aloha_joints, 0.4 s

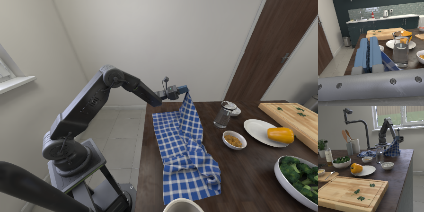R joints 8 46 94 -142 77 -30, 618 -156 193, 64 -70 32, -75 -65 8, 2. Camera 83 -440 492, 59 55 -59, 69 -73 0
[0.134, 0.803, 1.641, -2.473, 1.349, -0.519, 0.03]

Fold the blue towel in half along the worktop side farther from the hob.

[0.135, 0.881, 1.597, -2.540, 1.518, -0.488, 0.05]
